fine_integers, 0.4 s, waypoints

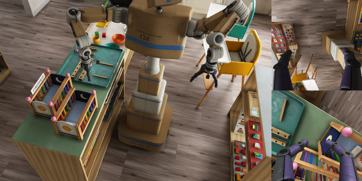R 340 -391 235, 0 0 -100, 88 47 0, 42, tips 0 -30 146, 0 29 147. L 324 374 413, 0 0 -100, 0 -100 0, 126, tips 0 75 146, 0 -74 147. Base. Camera 1366 210 1439, -63 -16 -76, -28 96 4
33968,-39139,23529,16154,26931,75,4222,0,-2962,14572,0,2921,14686,32353,37356,41318,31408,10,-25,12610,0,7452,14603,0,-7406,14655,0,0,0

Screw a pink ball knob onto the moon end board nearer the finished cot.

25751,-45329,22833,9428,29975,43,4211,0,-2972,14570,0,2908,14693,32394,37351,41293,31424,9,-25,12610,0,7452,14603,0,-7406,14655,5,3,-1
